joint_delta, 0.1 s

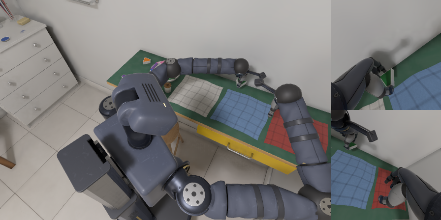R joints 100 50 -75 103 72 -88 51, 576 -222 997, 0 0 -100, 100 0 0, 25, tips 15 19 125, 15 75 126, 7 44 74, -10 40 66, -21 39 60. L joints 95 4 -89 55 55 -78 70, 724 13 902, 6 1 -100, -96 -26 -6, 28, tips 15 -16 124, 15 -74 125, 6 -45 63, -10 -42 57, -22 -41 52. Torso joints 539. Base. Camera -58 -277 1643, 37 47 -80, 74 -67 -5

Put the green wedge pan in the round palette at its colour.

R500499500500500499500501t500500500i500500500m500500499r500500500l500500500 L510587519624517504457485t501487498i502513498m500500500r499499499l500499499 B500500500
